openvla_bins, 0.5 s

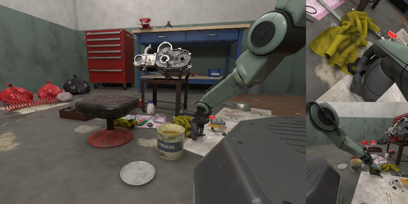R 226 205 826, -6 97 22, 23 -20 95, 0, tips 23 45 128, 26 65 130, 8 52 80, -13 48 72. Camera 380, 0 -97 -22

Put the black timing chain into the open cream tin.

128 122 126 125 128 138 1 128 128 128 128 128 128 128 129 126 128 128 127
